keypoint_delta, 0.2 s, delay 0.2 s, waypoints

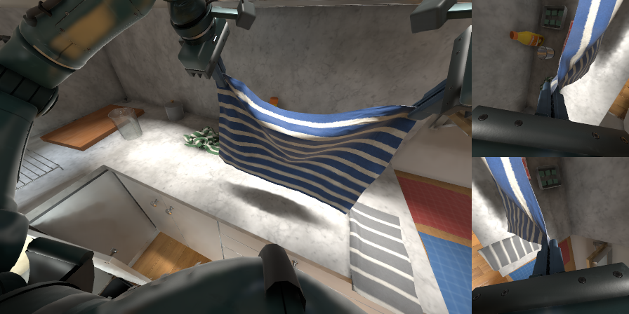R 305 116 244, 26 81 53, 36 -59 72, 2. L -33 116 409, 25 80 54, -34 60 -73, 2. Base. Head 12 42. Camera 1432, 0 67 74, 100 0 0

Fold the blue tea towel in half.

R500499500502498503499504497 L500500500500500499500500499 B467505453 E501500
